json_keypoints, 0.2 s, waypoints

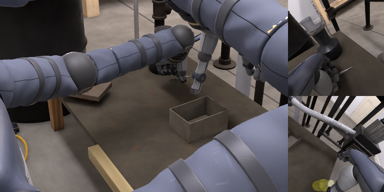R 493 51 308, 0 0 -100, 100 0 0, 96, tips 15 -12 123, 21 106 124, 4 106 125, -13 107 122, -28 104 102. L 716 552 17, 21 2 -98, -8 -100 -3, 0, tips 18 -36 106, 19 -52 108, 6 -43 68, -10 -41 61, -21 -41 55. Camera 46 -516 683, 40 77 -50, 88 -47 -2
{"right": {"points": [493.4, 51.5, 427.9, 435.4, 51.4, 307.9, 551.4, 51.4, 307.9], "thumb": [14.9, -12.0, 123.1], "index": [21.1, 105.6, 124.2], "middle": [3.9, 106.3, 125.3], "ring": [-12.6, 106.7, 121.6], "little": [-28.2, 104.3, 102.2]}, "left": {"points": [691.2, 550.1, 134.1, 715.4, 541.9, 16.5, 717.1, 561.9, 17.1], "thumb": [17.5, -36.4, 105.9], "index": [19.1, -51.9, 107.7], "middle": [6.2, -43.4, 68.1], "ring": [-9.7, -41.2, 60.7], "little": [-21.0, -40.6, 55.1]}}

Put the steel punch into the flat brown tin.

{"right": {"points": [493.5, 51.5, 427.7, 435.6, 51.5, 307.7, 551.6, 51.4, 307.7]}, "left": {"points": [660.6, 534.1, 150.5, 676.3, 518.7, 32.1, 684.5, 537.2, 32.5], "thumb": [18.1, -38.0, 105.4], "index": [19.1, -50.5, 107.0], "middle": [6.1, -43.2, 68.7], "ring": [-9.9, -41.3, 60.4], "little": [-20.6, -40.6, 55.1]}}
